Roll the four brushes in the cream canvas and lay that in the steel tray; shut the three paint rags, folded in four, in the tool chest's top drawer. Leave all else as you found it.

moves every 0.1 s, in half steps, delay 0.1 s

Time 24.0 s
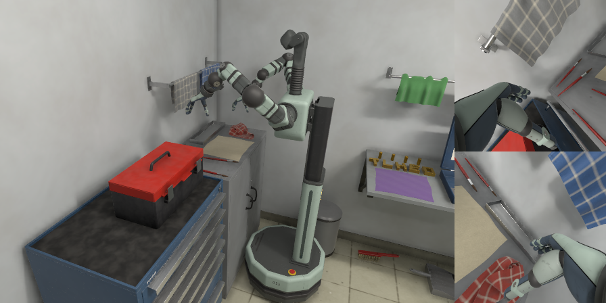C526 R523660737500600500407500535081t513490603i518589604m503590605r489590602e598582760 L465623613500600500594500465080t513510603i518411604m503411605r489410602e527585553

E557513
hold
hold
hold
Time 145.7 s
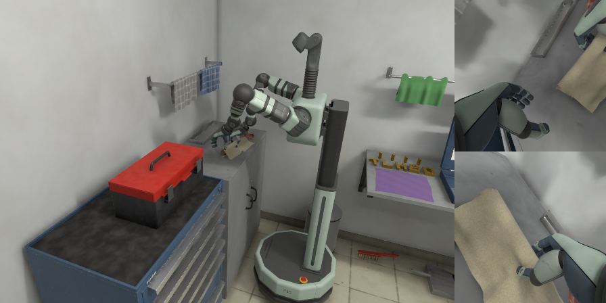C526 R513701688500600500407500536012t513523604i518548605m504547604r490546602e557607721 L492682642500600500581500442050t513492604i517429605m503429605r489429602e519588575

R500482500499498498500i500496500
R499480503499498496500t500507499m500497500
R497478503499496496500i500496499m500496499
R497476503498494494500t500508498i500496498
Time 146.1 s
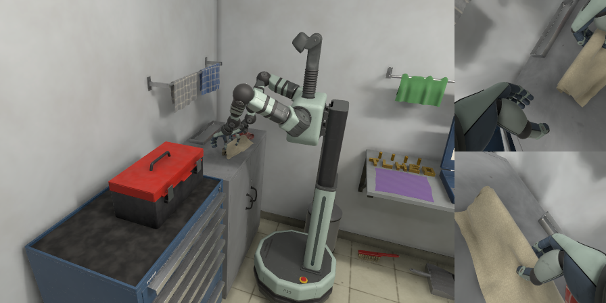C526 R512697688502600499406502535010t513524604i518547605m504546606r490546602e559603722 L492682642500600500581500442050t513492604i517429605m503429605r489429602e519589575

R497476503497494493500i500495498m500495498
R497476503497496493500
R499480503498496494500
R501484502
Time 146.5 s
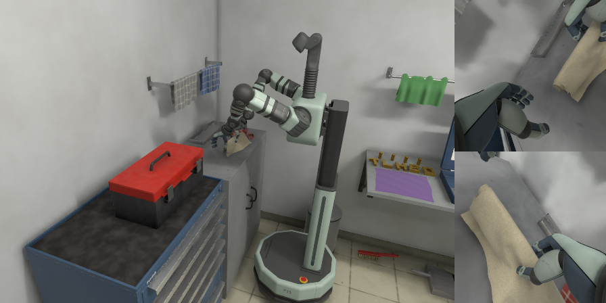C526 R511693689507600498405507531009t513524604i518545604m503544605r490546602e561601724 L492682642500600500581500442050t513492604i517429605m503429605r489429602e519589575

R500492500499498498500
hold
hold
hold
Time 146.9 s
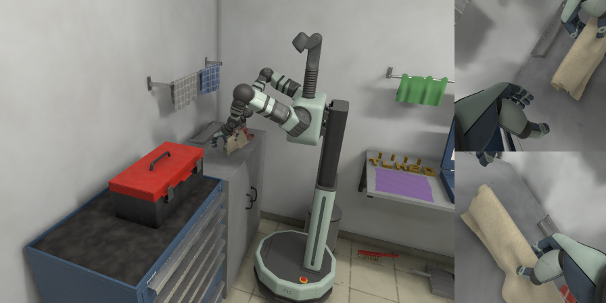C526 R511691689508600498405509530009t513523604i518545604m503544605r490546602e562600725 L492682642500600500581500442050t513492604i517429605m503429605r489429602e519589575

hold
hold
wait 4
R503492501
R503486501502500499500
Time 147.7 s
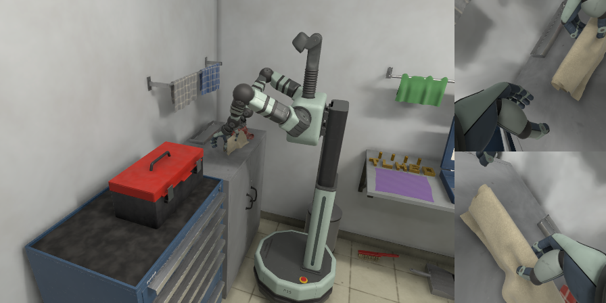C526 R511691689508600498405509530009t513523604i518545604m503544605r490546602e562600725 L492682642500600500581500442050t513492604i517429605m503429605r489429602e519589575

R500480500504500499500
R500474500504500499500
R500472500504500500500
R501472502506500500500
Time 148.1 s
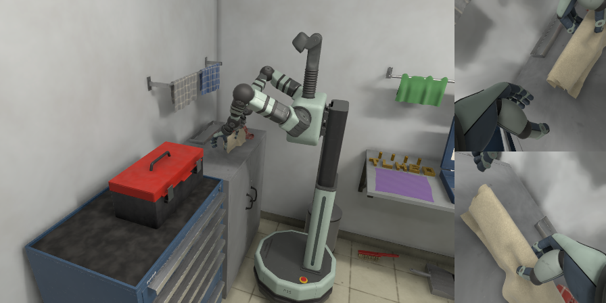C526 R511686689509600500405509530009t513523604i518545604m503544605r490546602e562597724 L492682642500600500581500442050t513492604i517429605m503429605r489429602e519589575

R501472502506500498500
R500472500504500499500
R500472500504500499500
R501472502504500499500e503492497
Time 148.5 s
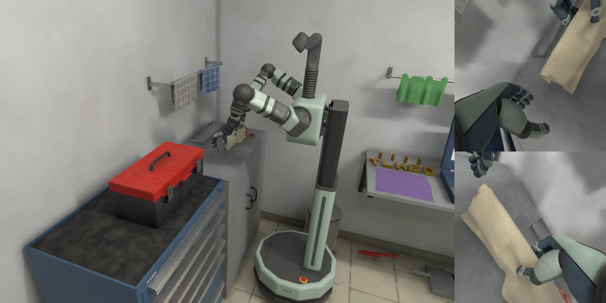C526 R510681689510599503405509530009t513523604i518545604m503544605r490546602e563593722 L492682642500600500581500442050t513492604i517429605m503429605r489429602e519589575

R501478502504498499500
R501486502
R500490500502500499500
hold
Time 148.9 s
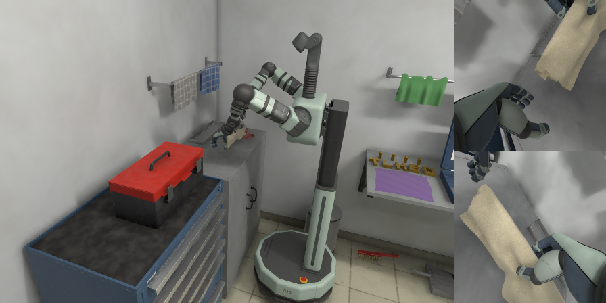C526 R510677690511599506405509530009t513523604i518545604m503544605r490546602e564590721 L492682642500600500581500442050t513492604i517429605m503429605r489429602e519589575

hold
hold
hold
B501499500
